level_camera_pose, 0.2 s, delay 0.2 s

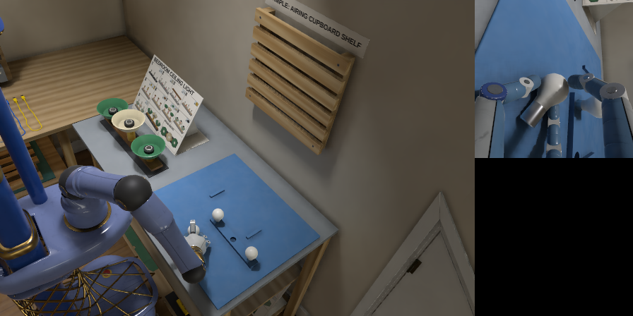R -63 1162 778, -8 48 88, 82 -47 33, 42, tips 0 -28 147, 25 15 146, -26 15 146. Base. Camera 1200, 6 70 71, 100 -8 0
R484790445492548588582453533042t500500500i500500500m500500500 B500500500

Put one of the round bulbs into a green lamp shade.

R484789442492548588582453533047t500496500i503501500m498501500
